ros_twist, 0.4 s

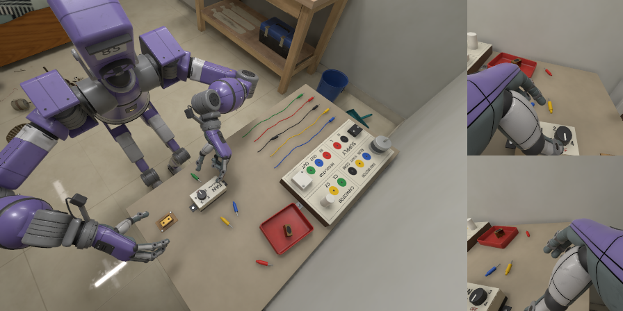R 577 -179 139, 1 73 -68, 100 -1 0, 84, tips 15 -3 124, 21 96 126, 4 97 125, -13 97 122. L 538 39 129, 21 -69 -70, -95 -30 1, 39, tips 15 -10 124, 15 -84 126, 7 -43 74, -10 -40 66. Base. Camera 784 -109 752, -34 35 -87, 66 75 4

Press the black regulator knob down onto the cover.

right_twist: {linear: {x: 0.000, y: 0.000, z: 0.000}, angular: {x: 0.00, y: 0.00, z: 0.00}}
right_gripper: {position: 0.085}
right_thumb: {thumb_x: 0.000, thumb_y: 0.000, thumb_z: 0.000}
right_index: {index_x: 0.000, index_y: 0.000, index_z: 0.000}
right_middle: {middle_x: 0.000, middle_y: 0.000, middle_z: 0.000}
right_ring: {ring_x: 0.000, ring_y: 0.000, ring_z: 0.000}
left_twist: {linear: {x: 0.020, y: 0.170, z: 0.047}, angular: {x: -0.03, y: -0.02, z: -0.59}}
left_gripper: {position: 0.039}
left_thumb: {thumb_x: 0.000, thumb_y: 0.000, thumb_z: 0.000}
left_index: {index_x: 0.000, index_y: 0.000, index_z: 0.000}
left_middle: {middle_x: 0.000, middle_y: 0.000, middle_z: 0.000}
left_ring: {ring_x: 0.000, ring_y: 0.000, ring_z: 0.000}
cmd_vel: {linear: {x: 0.000, y: 0.000}, angular: {z: 0.000}}
